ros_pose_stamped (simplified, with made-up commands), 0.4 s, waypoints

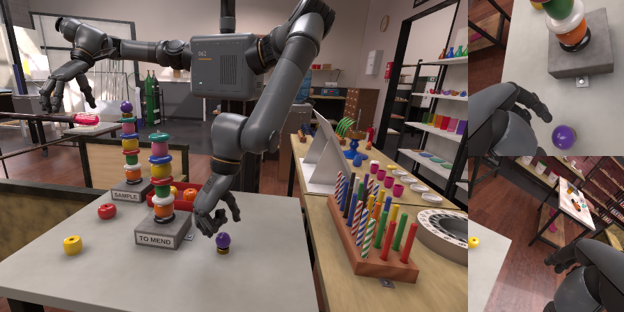R 552 -250 308, 0 0 -100, 100 0 0, 96, tips 17 -13 122, 29 106 123, 6 107 125, -18 107 121. L 576 267 76, -27 30 -91, -73 55 40, 35, tips 17 -11 124, 27 -81 125, 6 -44 75, -13 -40 66. Camera 1005 491 401, -86 -40 -31, -43 90 3
right_pose: {position: {x: 0.5517, y: -0.2498, z: 0.3080}, orientation: {x: -0.707, y: -0.707, z: 0.000, w: 0.000}}
right_gripper: {position: 0.0960}
right_thumb: {thumb_x: 0.0168, thumb_y: -0.0127, thumb_z: 0.1219}
right_index: {index_x: 0.0291, index_y: 0.1060, index_z: 0.1235}
right_middle: {middle_x: 0.0056, middle_y: 0.1070, middle_z: 0.1246}
right_ring: {ring_x: -0.0180, ring_y: 0.1068, ring_z: 0.1211}
left_pose: {position: {x: 0.5760, y: 0.2668, z: 0.0761}, orientation: {x: 0.432, y: -0.878, z: -0.200, w: 0.058}}
left_gripper: {position: 0.0351}
left_thumb: {thumb_x: 0.0168, thumb_y: -0.0106, thumb_z: 0.1239}
left_index: {index_x: 0.0266, index_y: -0.0807, index_z: 0.1251}
left_middle: {middle_x: 0.0056, middle_y: -0.0438, middle_z: 0.0748}
left_ring: {ring_x: -0.0131, ring_y: -0.0399, ring_z: 0.0662}

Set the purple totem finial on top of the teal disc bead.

right_pose: {position: {x: 0.5519, y: -0.2495, z: 0.3080}, orientation: {x: -0.707, y: -0.708, z: 0.000, w: 0.000}}
left_pose: {position: {x: 0.5753, y: 0.2664, z: 0.0370}, orientation: {x: 0.432, y: -0.878, z: -0.199, w: 0.058}}
left_gripper: {position: 0.0318}
left_thumb: {thumb_x: 0.0169, thumb_y: -0.0130, thumb_z: 0.1230}
left_index: {index_x: 0.0263, index_y: -0.0795, index_z: 0.1251}
left_middle: {middle_x: 0.0056, middle_y: -0.0438, middle_z: 0.0749}
left_ring: {ring_x: -0.0132, ring_y: -0.0400, ring_z: 0.0660}
